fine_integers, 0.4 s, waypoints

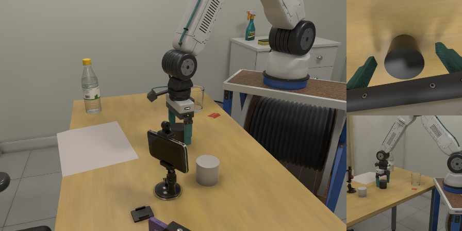R 733 -252 37, 0 0 -100, -60 -80 0, 110. Camera 1437 140 470, -78 -46 -42, -50 86 -1
73300,-25185,3651,29790,-9967,-45,11000

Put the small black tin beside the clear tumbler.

73309,-25188,3634,29785,-9964,-45,5902
